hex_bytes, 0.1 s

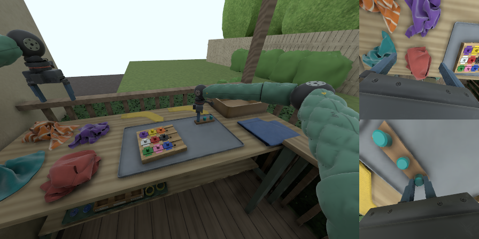R 140 468 767, 0 100 0, -13 0 -99, 23. L -552 208 512, 0 100 0, 99 0 16, 110. Camera 1315, 0 53 85, 100 0 0

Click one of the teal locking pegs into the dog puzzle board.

7FB80378A800800800FF0800800800800800800000
